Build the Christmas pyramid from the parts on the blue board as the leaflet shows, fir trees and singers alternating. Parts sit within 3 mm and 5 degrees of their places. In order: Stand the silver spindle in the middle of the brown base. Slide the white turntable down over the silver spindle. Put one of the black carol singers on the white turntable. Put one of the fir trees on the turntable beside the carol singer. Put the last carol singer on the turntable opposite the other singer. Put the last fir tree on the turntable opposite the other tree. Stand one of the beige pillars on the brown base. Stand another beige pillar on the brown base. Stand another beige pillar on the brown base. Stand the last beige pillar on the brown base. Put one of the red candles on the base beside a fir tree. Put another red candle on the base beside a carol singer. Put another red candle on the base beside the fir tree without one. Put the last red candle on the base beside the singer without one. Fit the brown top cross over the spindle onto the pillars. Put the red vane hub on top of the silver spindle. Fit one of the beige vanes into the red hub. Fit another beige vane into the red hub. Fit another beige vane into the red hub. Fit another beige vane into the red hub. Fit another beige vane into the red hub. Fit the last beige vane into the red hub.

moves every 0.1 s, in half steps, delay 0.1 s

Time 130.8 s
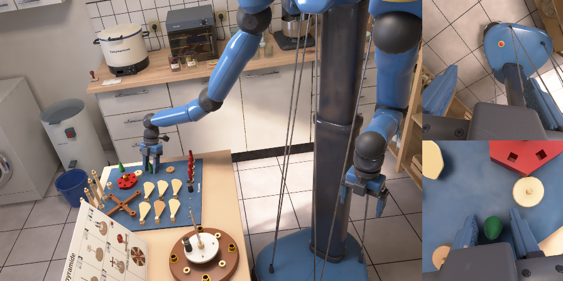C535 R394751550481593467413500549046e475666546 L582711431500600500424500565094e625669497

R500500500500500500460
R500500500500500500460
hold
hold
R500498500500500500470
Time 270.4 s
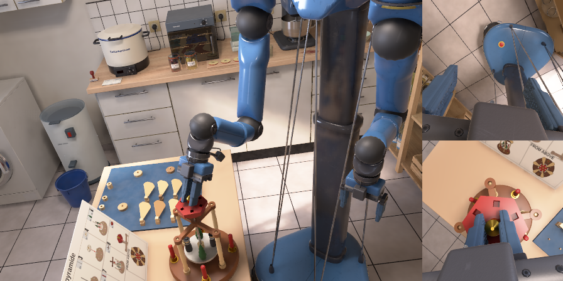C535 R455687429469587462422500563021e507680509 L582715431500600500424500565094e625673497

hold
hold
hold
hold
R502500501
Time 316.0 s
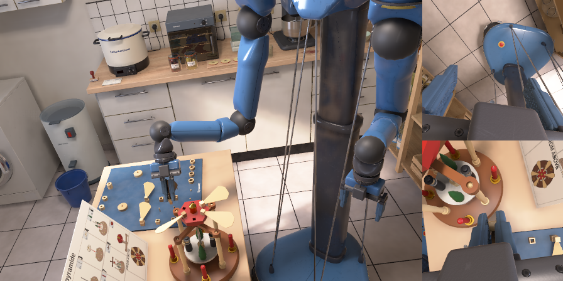C535 R436707456501585447400498494012e502681522 L582715431500600500424500565094e625673497

R554428463500494500500
R552430462500496500500
R552434462500496500500
R548442462502494501500
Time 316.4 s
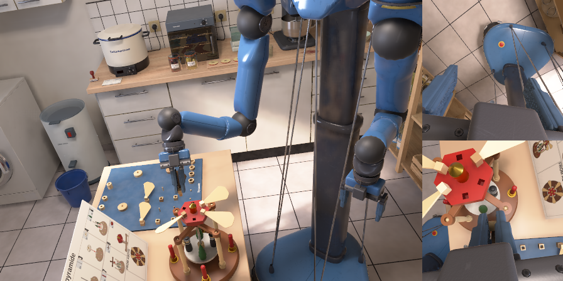C535 R448691447502585447400497491012e503681520 L582715431500600500424500565094e625673497

R539466463502494501500
R528494462502496501500
R517514466
R507522475499498502500
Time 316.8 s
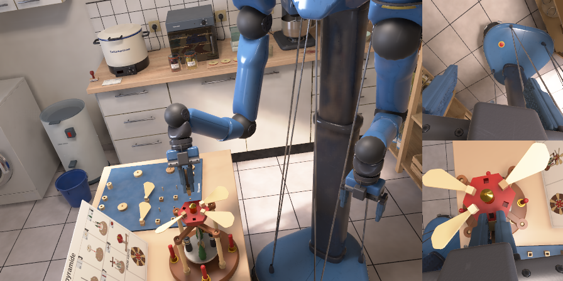C535 R456686439503586449401496487012e502680515 L582715431500600500424500565094e625673497

R503516488
hold
R500500500
hold
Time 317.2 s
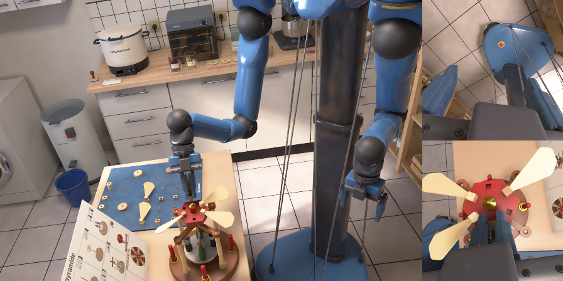C535 R456689437503586449401496487012e503680515 L582715431500600500424500565094e625673497

R500500500
R503502499502502501500
R504504500504504502500
R504502500
hold
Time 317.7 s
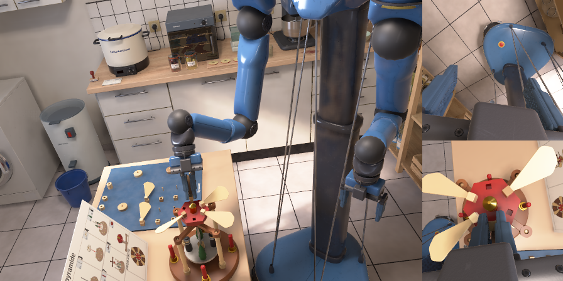C535 R457689436502586450401495488012e504680515 L582715431500600500424500565094e625673497

R500506500
R499514502
R499518502
R500516500
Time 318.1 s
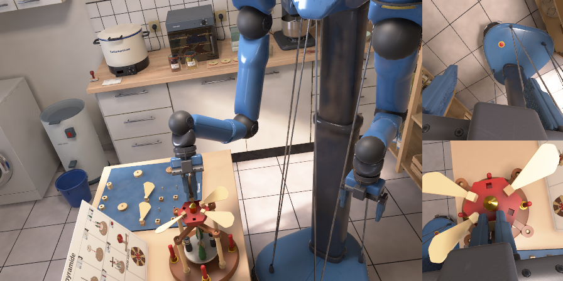C535 R457691437501587450401495488012e504680515 L582715431500600500424500565094e625673497

R500508500
hold
hold
hold
R497504501497500497500
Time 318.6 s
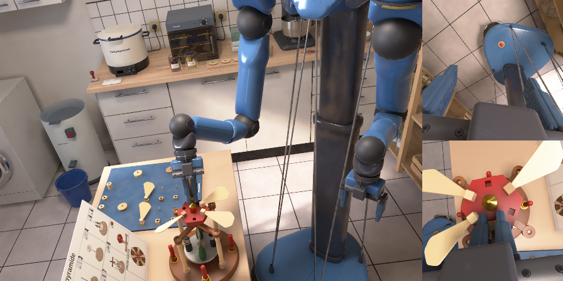C535 R457693437501587450401495488012e505681516 L582715431500600500424500565094e625673497

R497508503494500493500
R497510503494500493500
R497508503494502493500
R499506502
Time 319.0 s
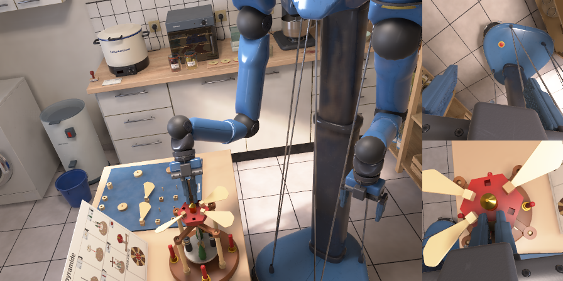C535 R456694437505585447401498489012e505681517 L582715431500600500424500565094e625673497

hold
hold
hold
R502500501501508498500
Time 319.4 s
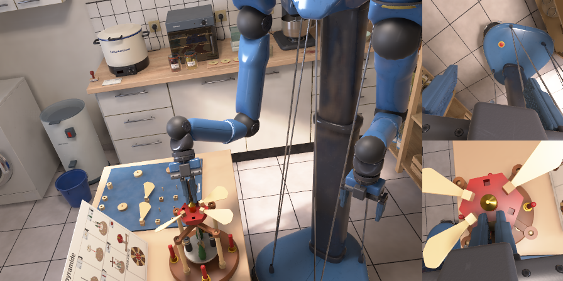C535 R456695437506584446401500489012e505681518 L582715431500600500424500565094e625673497

R504496500501518498500
R507496499502528501500
R509498500499534502500
R509500500500536500500
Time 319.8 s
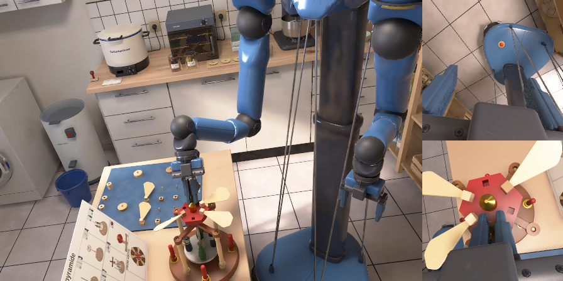C535 R457695437499584446400500502012e508682519 L582715431500600500424500565094e625673497

R507498499500536500500
R508498497500536500500
R508500497500536500500
R506500496500536500500
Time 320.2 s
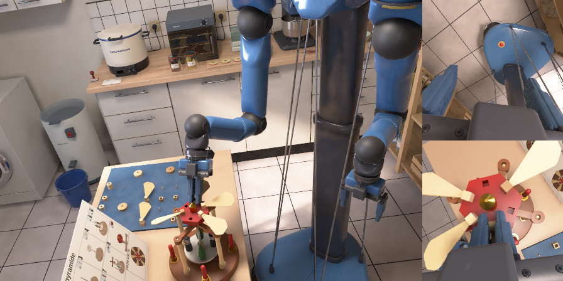C535 R459694437484584448405500530012e512683522 L582715431500600500424500565094e625673497

R508500497500536500500
R508500497500536500500
R506500496500536500500
R507500494500536500500
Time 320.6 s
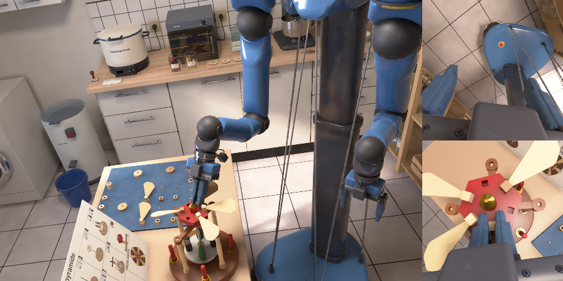C535 R460695436470584455417500556012e515683523 L582715431500600500424500565094e625673497

R507500494500536500500
R505500494500534500500
R504500495500528500500
R503498497500516500500
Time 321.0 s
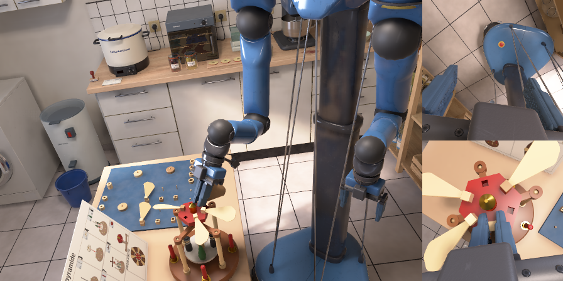C535 R462695435459584465435500576012e515682520 L582715431500600500424500565094e625673497

hold
hold
hold
R499500502500500500510
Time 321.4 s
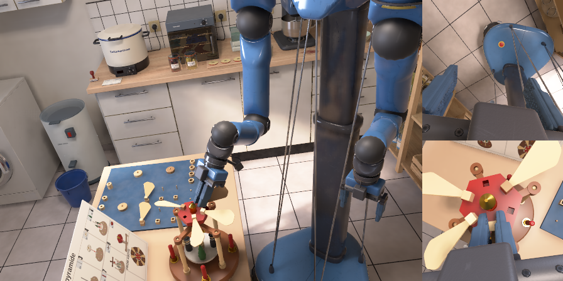C535 R462694434456584468441500581012e515682519 L582715431500600500424500565094e625673497

R500500500500500500503
hold
hold
hold
hold
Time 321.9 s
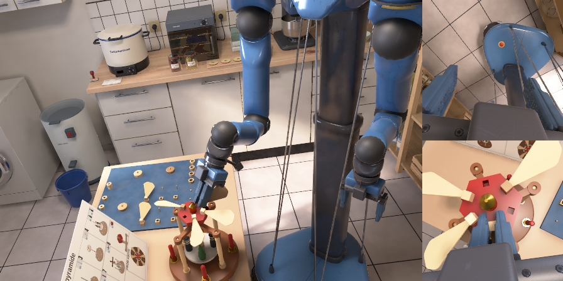C535 R462694434456584468441500581012e515682519 L582715431500600500424500565094e625673497

hold
hold
R506484505
R517468512500500500515
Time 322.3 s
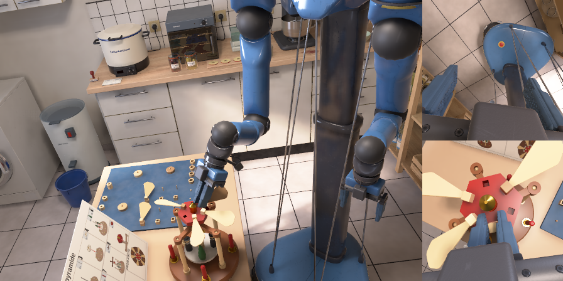C535 R462694434456584468441500581015e515682519 L582715431500600500424500565094e625673497

R521452516501498498500
R519446515502496495500
R507458514508492493500
R491478516510488492500
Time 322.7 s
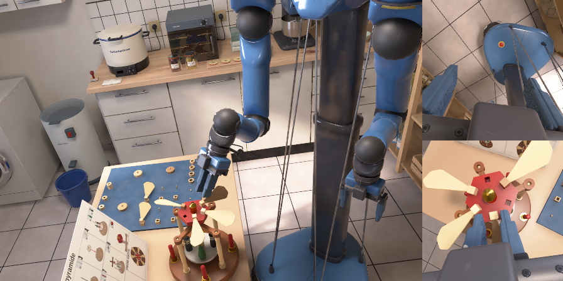C535 R466685438458585468440501580030e514682517 L582715431500600500424500565094e625673497

R470510528515486491500
R453536540518484490500
R442550551523480488500
R436554559525478489500
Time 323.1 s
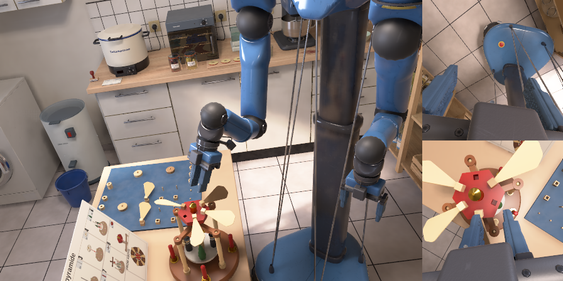C535 R460686443468591473431497572030e511681515 L582715431500600500424500565094e625673497

R435556561525478489500
R435558561525478487500
R434558560525478487500
R432556559525478489500
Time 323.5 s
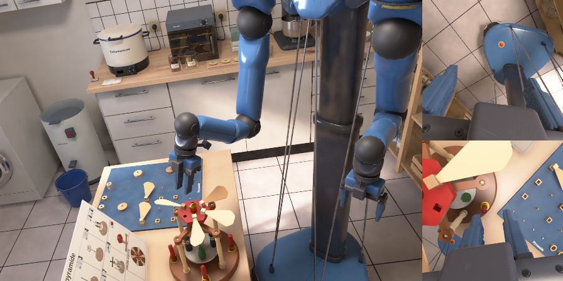C535 R446699457480597487419492558030e505681516 L582715431500600500424500565094e625673497

R434556560526478490500
R433556562526478490500
R433556562526478490500
R433554562525478489500
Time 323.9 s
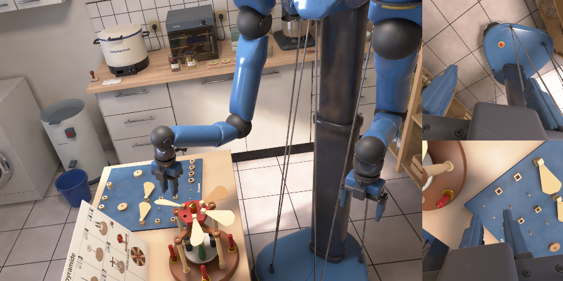C535 R431712470490599503409490541030e497679514 L582715431500600500424500565094e625673497

R433552562525478489500
R431554561526478490500
R430554558526478490500
R432552559526476490500
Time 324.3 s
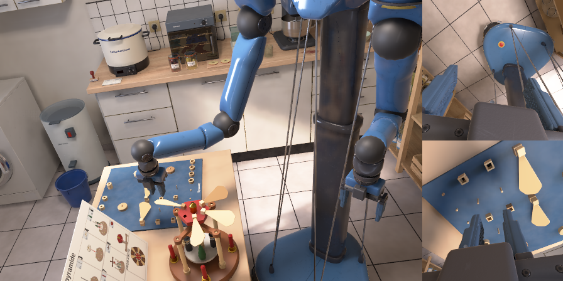C535 R416724484498598521403493524030e486674512 L582715431500600500424500565094e625673497

R435548556524478491500
R438544551521480492500
R451534540518484495500
R466522526512488497500
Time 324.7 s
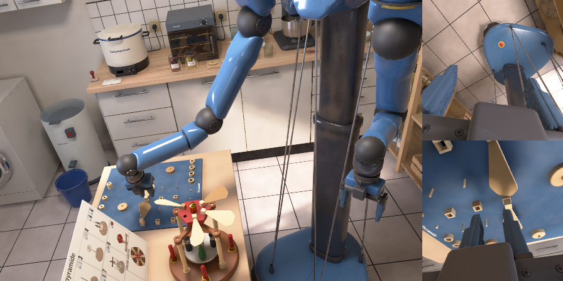C535 R401736497502592539400499506030e471665508 L582715431500600500424500565094e625673497

R482510511
R495502502502498501500
hold
hold
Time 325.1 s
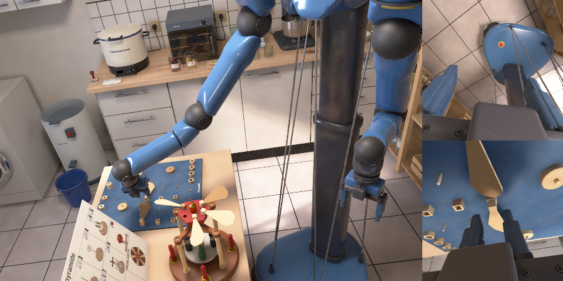C535 R397739501501590544400501501030e465660506 L582715431500600500424500565094e625673497

R500510504
R498522510
R498528514
R498528514499500502500
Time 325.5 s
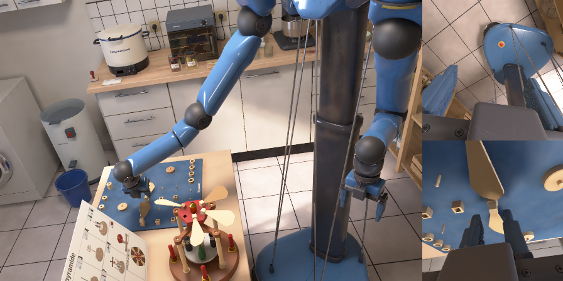C535 R397741502501590544400501501030e464659506 L582715431500600500424500565094e625673497

R500526511
R502520510
R501510507
hold
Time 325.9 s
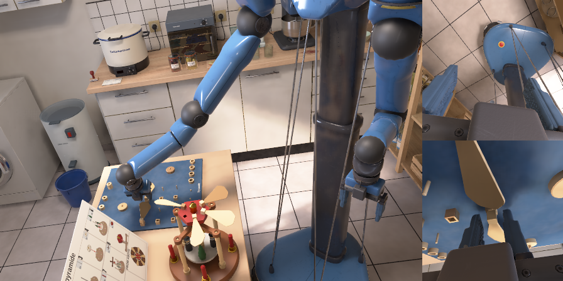C535 R397747505500590544400500501030e462658507 L582715431500600500424500565094e625673497

hold
R500500500500500500470
hold
hold
hold
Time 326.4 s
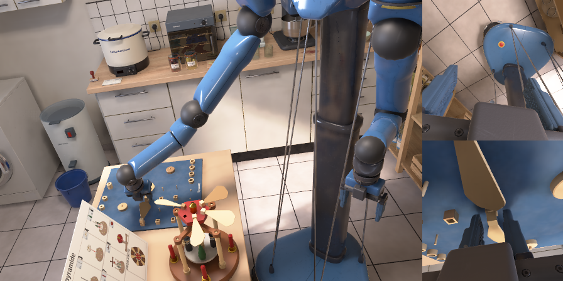C535 R396748505500590544400500501030e461657507 L582715431500600500424500565094e625673497

hold
hold
hold
hold
R500482500
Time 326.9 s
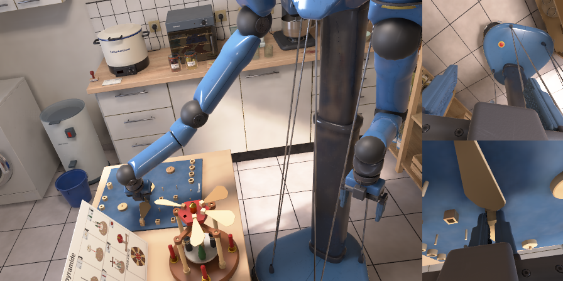C535 R396748505500590544400500501012e461657507 L582715431500600500424500565094e625673497

R502462496500498500500
R508448488500490500500
R513438480500480500500
R521436472503472499500
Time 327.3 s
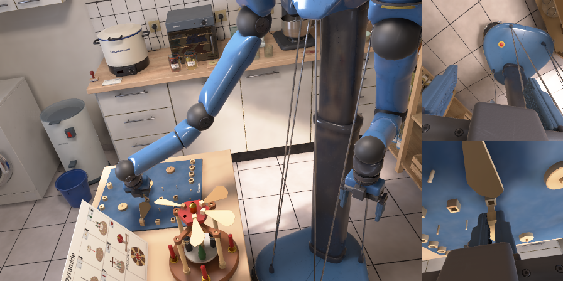C535 R397741504499590543400500498012e468663509 L582715431500600500424500565094e625673497

R526438466503466499500
R525442463503462499500
R523444464501464498500
R518454469501470498500
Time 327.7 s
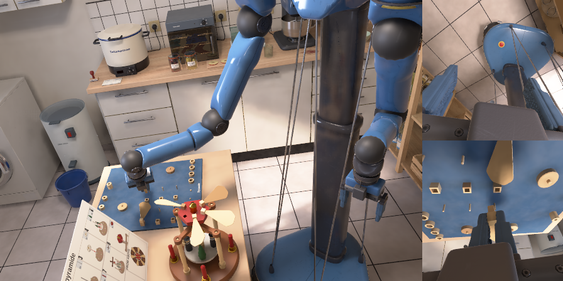C535 R402727497488590543404500473012e479671509 L582715431500600500424500565094e625673497

R514468478500478500500
R508484488
R502494496500496500500
hold
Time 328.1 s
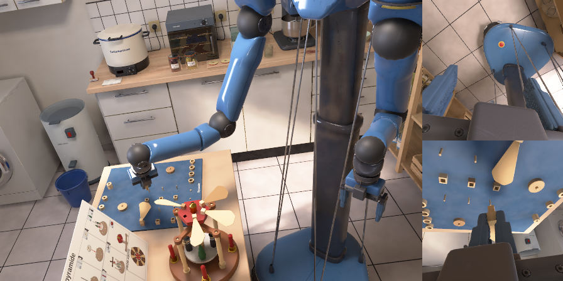C535 R405719492481590540409500458012e484673510 L582715431500600500424500565094e625673497

hold
R504488491500494500500
R510474483502484501500
R519460473502476501500
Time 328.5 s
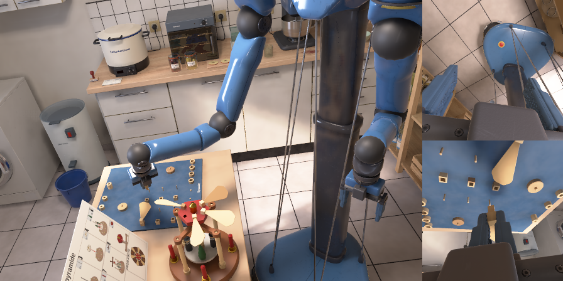C535 R405718491480590540411500455012e484673509 L582715431500600500424500565094e625673497

R524450467500470500500
R523446464500466500500
R523446464502464501500
R521446463501466503500
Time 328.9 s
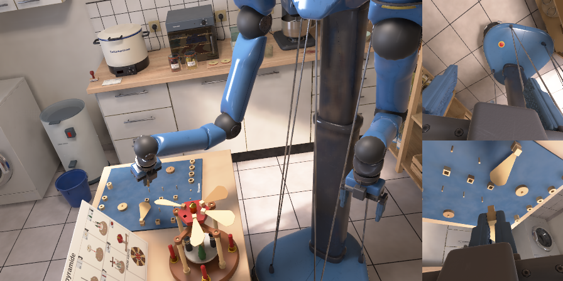C535 R410708484471589535423500436012e489675509 L582715431500600500424500565094e625673497

R522448462498466504500
R523450460498466504500
R524450461500466504500
R525454459500466504500
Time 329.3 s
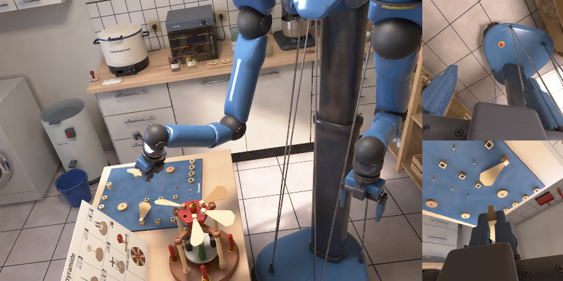C535 R415696475461588525443498418012e493676508 L582715431500600500424500565094e625673497

R526458457498466504500
R529464456499466502500
R531470455502466501500
R533478451502466501500
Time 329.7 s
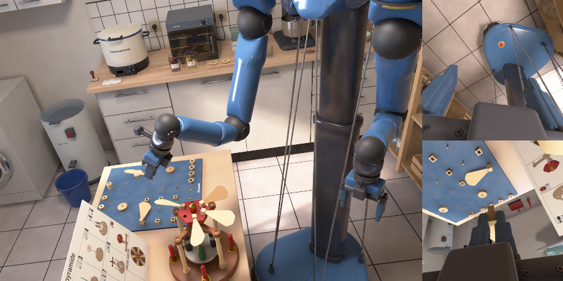C535 R421686466453587513466496406012e496677507 L582715431500600500424500565094e625673497

R535482448502466501500
R538488445502464501500
R539492443502464501500
R541496444503466499500
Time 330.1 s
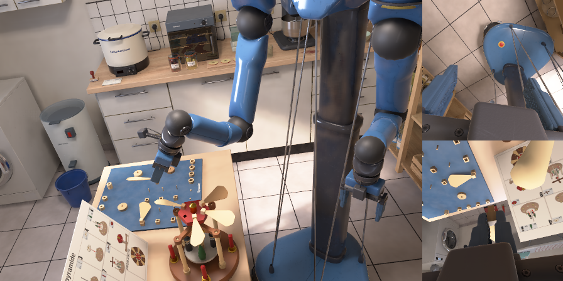C535 R429682454450587502493498400012e499677505 L582715431500600500424500565094e625673497

R541498444503466497500
R541500442503466497500
R541502442505466498500
R541504444505466498500
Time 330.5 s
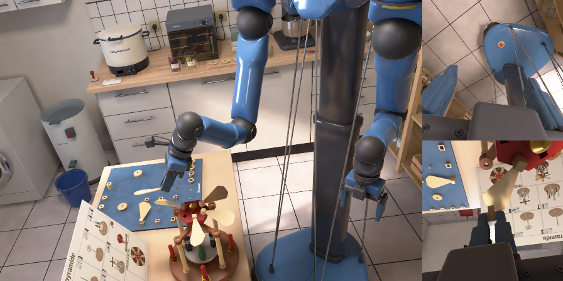C535 R438682441452587491520501402012e501676502 L582715431500600500424500565094e625673497

R539508447503466497500
R536516455503466499500
R531522461500466500500
R521524472500470500500
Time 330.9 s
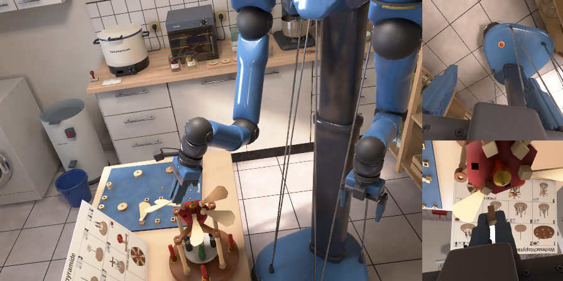C535 R447684429457588482545504411012e503676499 L582715431500600500424500565094e625673497

R512524483499478502500
R506516492499488502500
hold
hold
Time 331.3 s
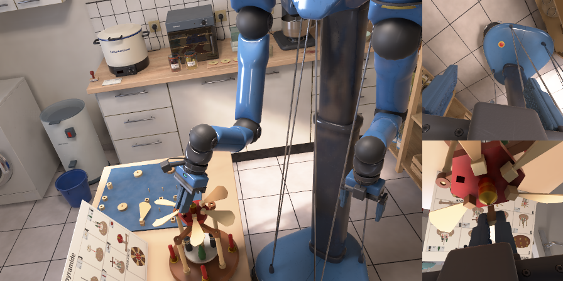C535 R450689425459588475559505419012e505677502 L582715431500600500424500565094e625673497

hold
R504500502498496504500
R506502501498494505500
R504500502498496504500
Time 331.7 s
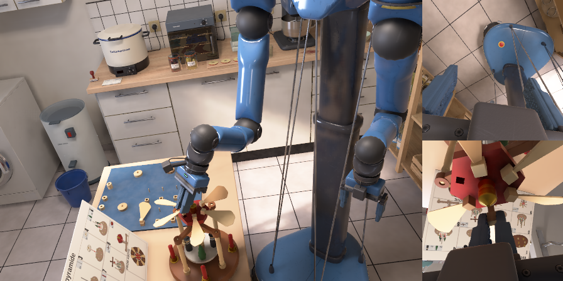C535 R450689425458587474561505421012e506677502 L582715431500600500424500565094e625673497

R502500501
R500508500
R498514499
R497516501
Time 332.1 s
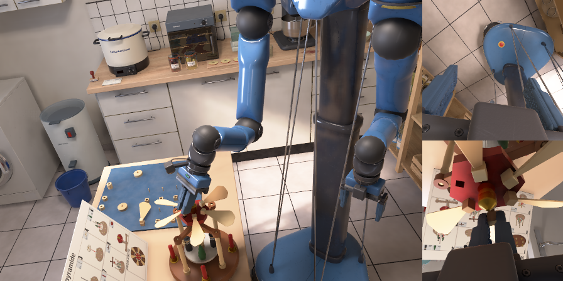C535 R451690425458587473562505421012e506678504 L582715431500600500424500565094e625673497

R499514502
R499508502
R500502500
hold
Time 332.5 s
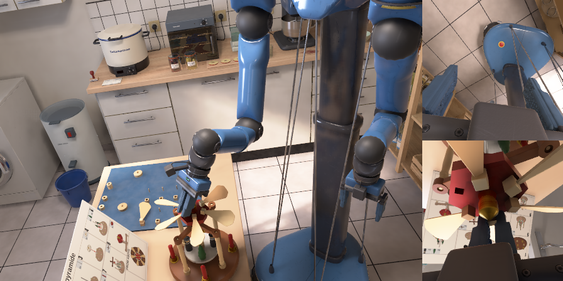C535 R450693425458587473562505421012e507678505 L582715431500600500424500565094e625673497

hold
R498504499498500495500
R497508501498500490500
R497510501500500489500
R496510500500500489500
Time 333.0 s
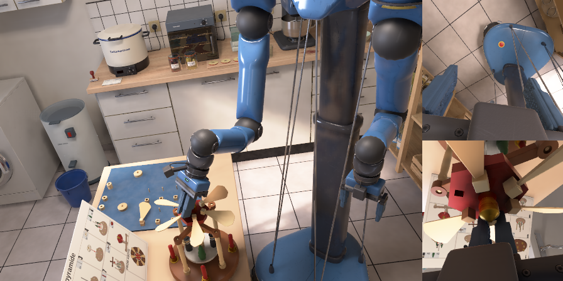C535 R450694425461588472562502421012e506678505 L582715431500600500424500565094e625673497

hold
hold
hold
R501502503500500500510
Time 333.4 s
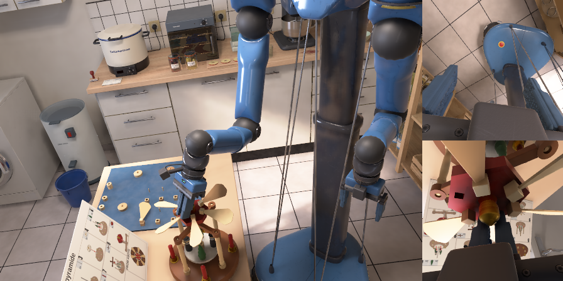C535 R450695425465590472562500421012e505678504 L582715431500600500424500565094e625673497

R499502502500500500503
hold
hold
R500500500
